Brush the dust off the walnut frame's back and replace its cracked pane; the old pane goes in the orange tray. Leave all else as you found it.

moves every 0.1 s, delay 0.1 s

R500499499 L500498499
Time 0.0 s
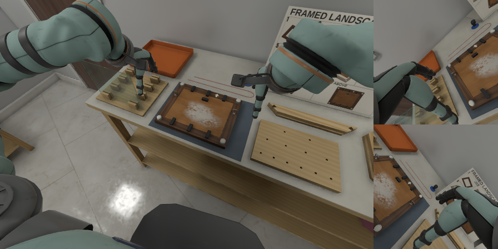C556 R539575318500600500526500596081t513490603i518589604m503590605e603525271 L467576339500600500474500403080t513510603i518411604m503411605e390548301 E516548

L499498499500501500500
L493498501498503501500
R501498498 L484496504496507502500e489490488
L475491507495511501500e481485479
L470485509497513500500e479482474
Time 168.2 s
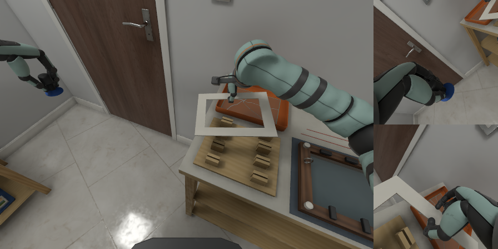C551 R534591352499600499512501599014t514521591i514556592m506538554e594566292 L418558324500600500470500405005t513470604i519451605m504454604e369552255 E500541

hold
B499495497
B498486492
B496477486
R507499498 B494468480
B492459474
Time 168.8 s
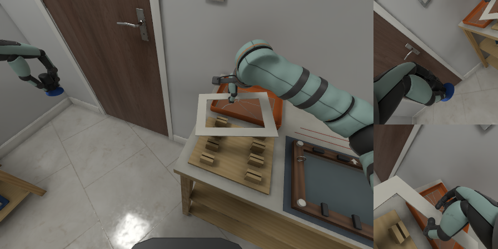C551 R535591352500600499512501599014t514521591i514556592m506538554e599566291 L419559324501600500470500405005t513470604i519451605m504454604e373552256 E500541

B491451470
B489445467
B488440463
B487436461
B487434460
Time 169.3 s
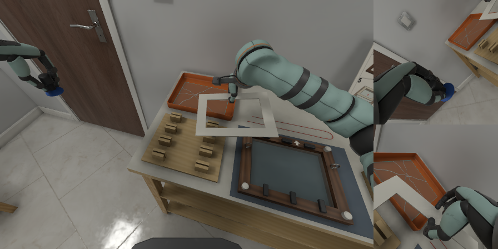C551 R535591352499600499512501599014t514521591i514556592m506538554e600566289 L419558324500600500470500405005t513470604i519451605m504454604e374552256 E500541

B486434459
B486435459
B487437461
Lt504488496i498512496 B488440463
B489446466
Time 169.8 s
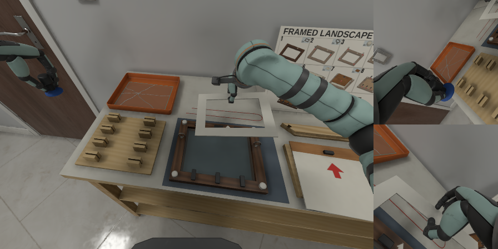C551 R534591352499600499512501599014t514521591i514556592m506538554e598566290 L418558324500600500470500405005t513470604i519451605m504454604e372552256 E500541

B491453471
B493460476
B494468480
B495477486
B498487492
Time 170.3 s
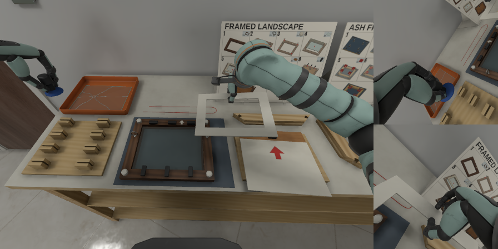C551 R533591352499600499512501599014t514521591i514556592m506538554e593566292 L418558324500600500470500405005t515471604i517450606m504454604e367552255 E500541

hold
Lt501488496
hold
hold
hold
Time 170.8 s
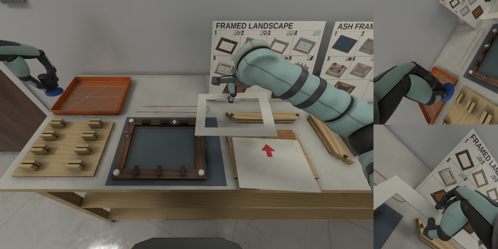C551 R534591352499600499512501599014t514521591i514556592m506538554e595566292 L418559324500600500470500405005t514470604i517451606m504454604e369552255 E500541

hold
hold
hold
R492500498
R483501496501499501500
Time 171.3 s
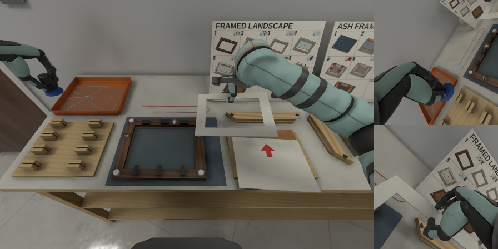C551 R534591352499600499512501599014t514521591i514556592m506538554e594566292 L418558324500600500470500405005t514470604i517451606m504454604e369552255 E500541

R473502494502498502500 Lt501488496i500511495
R466503492502497503500
R462503492502497504500 Li500511496m499499501
R460504492502497504500
R460504492502497503500
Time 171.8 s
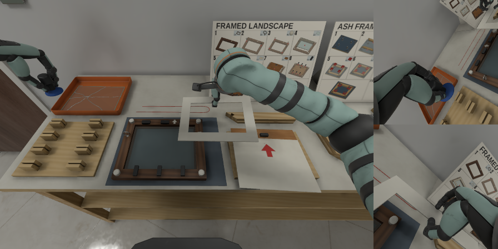C551 R518593349495600502508499600014t514521591i514556592m506538554e585569296 L418558324500600500470500405005t513470604i518451605m504454604e369552255 E500541

R461504492502497503500 Lm500502499
R462504492502497503500
R462504492502497504500
R462505492502498504500
R463506493502498503500
